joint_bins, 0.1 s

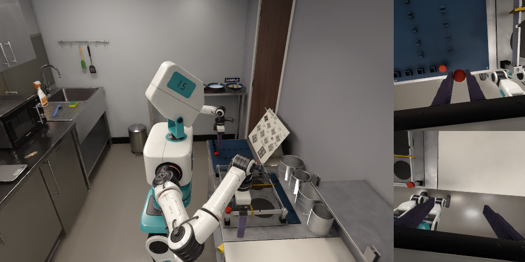R joints 113 74 -81 120 -67 113 -128, 330 -330 310, 0 0 -100, 0 -100 0, 128. L joints 81 99 -82 114 -89 89 19, 317 491 142, 0 0 -100, 7 -100 0, 31. Torso joints 400. Base. Camera 188 -986 1046, -2 88 -47, 100 2 -1

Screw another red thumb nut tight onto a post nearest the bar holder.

128 128 128 128 128 128 128 255 128 127 131 132 129 131 148 43 128 128 128 128
